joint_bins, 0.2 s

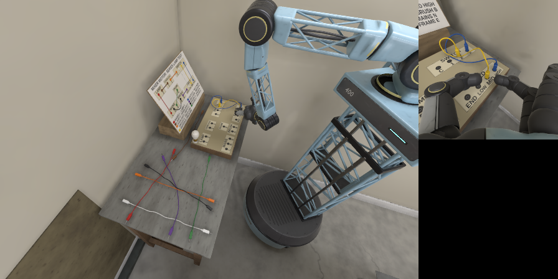R joints 37 86 -3 120 40 -78 109, 329 -470 912, 5 -88 -48, -100 -8 4, 23, tips 0 -25 158, 30 123 159, 0 22 160, -30 123 158. Torso joints 842. Base. Camera 820 333 1732, -20 -58 -79, -96 26 6

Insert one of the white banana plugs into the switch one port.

125 116 136 142 129 135 125 38 128 128 128 128 128 128 128 128 128 128 128 128 128 128 128 128
